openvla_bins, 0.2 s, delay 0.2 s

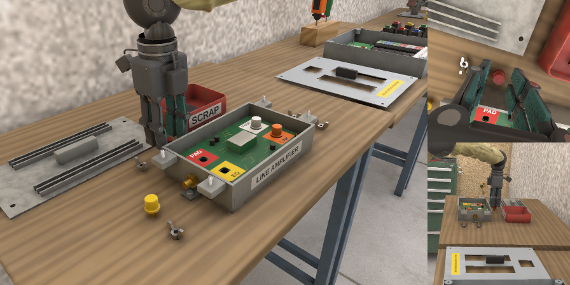R -87 -16 613, 2 85 52, 68 -39 62, 36. Camera 352, -1 -85 -52

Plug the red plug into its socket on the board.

128 128 128 128 128 128 83
